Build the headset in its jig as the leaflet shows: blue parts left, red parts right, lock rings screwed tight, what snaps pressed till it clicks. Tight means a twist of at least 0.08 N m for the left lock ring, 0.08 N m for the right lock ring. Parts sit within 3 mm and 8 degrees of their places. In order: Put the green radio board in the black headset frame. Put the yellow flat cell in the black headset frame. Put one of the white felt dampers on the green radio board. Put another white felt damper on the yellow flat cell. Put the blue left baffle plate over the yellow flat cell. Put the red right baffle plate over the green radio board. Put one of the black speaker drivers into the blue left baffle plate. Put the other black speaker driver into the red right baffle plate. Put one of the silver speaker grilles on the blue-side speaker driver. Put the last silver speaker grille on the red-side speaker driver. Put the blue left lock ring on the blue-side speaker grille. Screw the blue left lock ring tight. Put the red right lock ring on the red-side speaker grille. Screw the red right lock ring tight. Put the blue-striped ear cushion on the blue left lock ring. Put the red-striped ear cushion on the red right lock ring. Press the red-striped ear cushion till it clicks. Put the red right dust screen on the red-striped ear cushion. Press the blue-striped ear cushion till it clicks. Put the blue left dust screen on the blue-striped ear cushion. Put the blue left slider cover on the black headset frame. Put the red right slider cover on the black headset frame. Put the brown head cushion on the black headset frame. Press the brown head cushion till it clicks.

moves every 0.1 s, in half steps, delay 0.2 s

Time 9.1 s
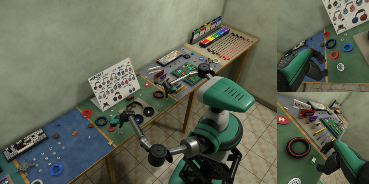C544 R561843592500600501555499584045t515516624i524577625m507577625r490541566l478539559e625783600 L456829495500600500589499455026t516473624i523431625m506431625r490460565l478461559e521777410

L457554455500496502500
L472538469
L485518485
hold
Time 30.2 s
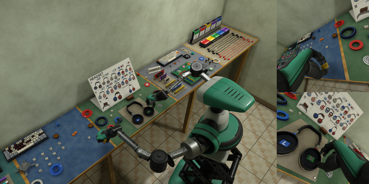C544 R525841563500600501433499574026t515526625i524567626m506567625r490540566l478540559e611772592 L438833474501600501592500461018t515470625i524437626m506437625r490459561l479460555e522780406

R583468574e603492539
R583468574e610500534
R581466574e617504525
R581470572e611510516
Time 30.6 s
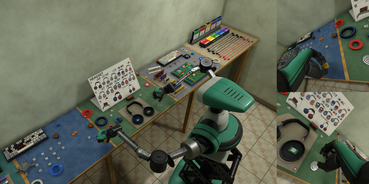C544 R541835578500600501433499574026t515526625i524567626m506567625r490540566l478540559e632770600 L438833475501600501592500461018t515470625i524437626m506437625r490459561l479460555e522781406

R573472565e601512507
R554478551
R537486532
R517492517
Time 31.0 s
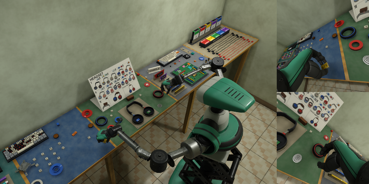C544 R556829591499600501433499574026t515526625i524567626m506567625r490540566l478540559e653772603 L439833475501600501592500461018t515470625i524437626m506437625r490459561l479460555e522780406

hold
R500500500
hold
hold
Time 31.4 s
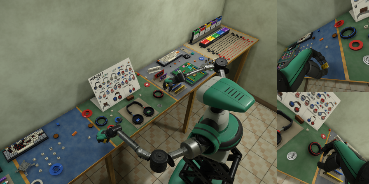C544 R558828594500600502433499574026t515526625i524567626m506567625r490540566l478540559e657773602 L438833474501600501592500461018t515470625i524437626m506437625r490459561l479460555e522780406

B503493495
B509482486
B516469476
B521458468
B525448461
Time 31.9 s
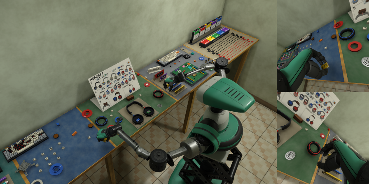C544 R561827599500600503435498576026t515526625i524567626m506567625r490540566l478540559e662773608 L439833482501600502591500458018t515470625i524437626m506437625r490459561l479460555e521780417

L503498507498500500500 B527443457
B527443456
B526445458
B524450461
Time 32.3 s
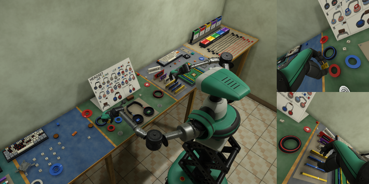C544 R579828631500600502444499583026t515526625i524567626m506567625r490540566l478540559e681773628 L445834530501600500586499448018t515470625i524437626m506437625r490459561l479460555e518780455

B520458468
B514470476
Lt500494498 B508483486
hold
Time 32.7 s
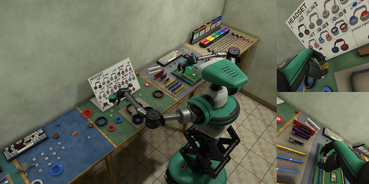C544 R599829657500600501453499588026t515526625i524567626m506567625r490540566l478540559e698773642 L455833571501600500580499440018t515470625i524437626m506437625r490459561l479460555e519780485

hold
hold
hold
hold
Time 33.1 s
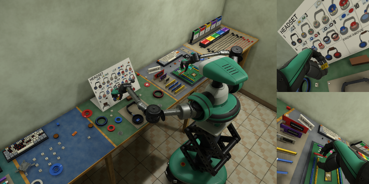C544 R602828659500600502454499589026t515526625i524567626m506567625r490540566l478540559e700773643 L456833575501600500579500439018t515470624i524437626m506437625r490459561l479460555e520780487

hold
hold
hold
hold
